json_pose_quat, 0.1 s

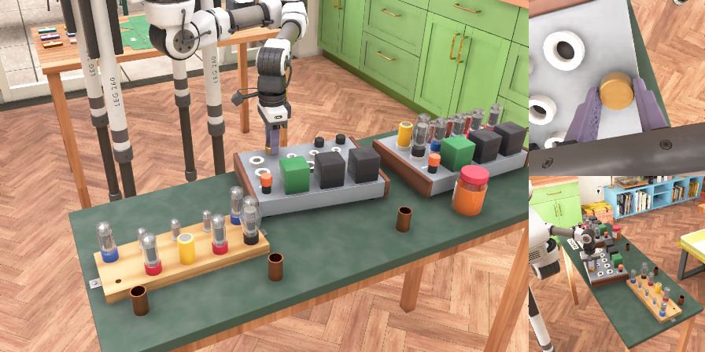R 521 127 80, 0 0 -100, -96 27 0, 35. Base. Camera 1504 -473 729, -73 42 -54, 51 86 -1
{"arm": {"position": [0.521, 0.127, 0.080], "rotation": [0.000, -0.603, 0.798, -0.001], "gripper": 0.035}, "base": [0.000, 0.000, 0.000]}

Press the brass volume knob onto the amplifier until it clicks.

{"arm": {"position": [0.521, 0.127, 0.068], "rotation": [0.001, -0.603, 0.798, -0.001], "gripper": 0.000}}
